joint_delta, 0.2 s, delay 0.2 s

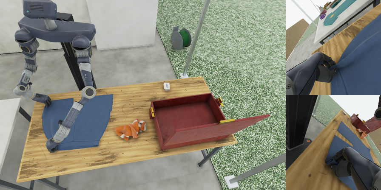R joints 91 27 -105 101 64 -91 -87, 298 -145 16, 0 2 -100, -26 97 2, 0, tips 17 48 121, 22 61 126, 4 56 124, -12 53 122, -28 55 109. L joints 15 59 -64 30 89 -53 -66, 644 100 17, 2 -2 -100, -46 89 -2, 0, tips 22 -48 120, 23 -62 126, 4 -56 124, -12 -54 122, -28 -55 109. Torso joints 613. Base. Camera 1000 769 1262, -60 -7 -80, -16 99 3

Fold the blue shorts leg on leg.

R494503504527494488527500t503530481i498474488m500491496r500499500l500500500 L513504491526485491526500t500471482i496527489m501509496r500501500l500499500 B500500500
